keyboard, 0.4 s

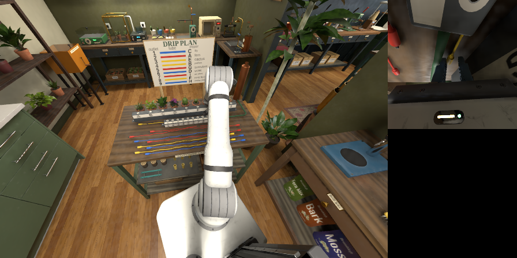R 215 700 768, 50 82 29, -49 -1 87, 23. Base. Head -26 49. Camera 719, 0 75 66, 100 0 0

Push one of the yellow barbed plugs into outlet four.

> r6 x23
